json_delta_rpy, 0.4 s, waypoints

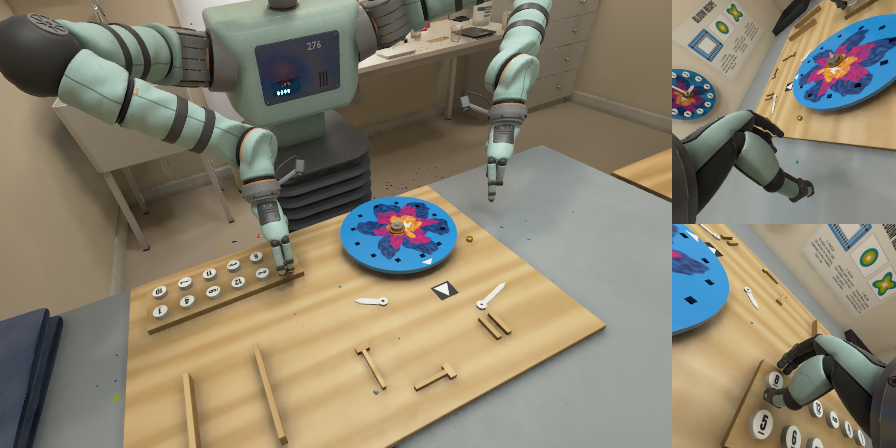R 439 -180 43, 0 0 -100, 98 -18 0, 31, tips 13 18 104, 17 62 105, 4 61 105. L 480 236 79, 0 0 -100, -77 64 0, 48, tips 13 2 103, 12 -80 105, 5 -37 62. Base. Camera 915 -239 480, -74 25 -62, 40 91 -10

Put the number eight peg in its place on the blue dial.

{"right": {"position": {"x": 0.8, "y": 0.4, "z": -7.5}, "thumb": {"thumb_x": 0.0, "thumb_y": 0.3, "thumb_z": 0.4}, "index": {"index_x": 0.0, "index_y": 0.1, "index_z": 0.0}, "middle": {"middle_x": 0.0, "middle_y": 0.2, "middle_z": 0.1}}, "left": {"position": {"x": -0.1, "y": -0.3, "z": 0.1}, "grip": 0.59, "thumb": {"thumb_x": 0.2, "thumb_y": 0.0, "thumb_z": 0.4}, "index": {"index_x": 0.4, "index_y": -0.1, "index_z": 0.1}, "middle": {"middle_x": 0.0, "middle_y": 0.0, "middle_z": -0.1}}, "base": {"forward": -0.1, "left": 0.0, "turn_left": 0.0}}
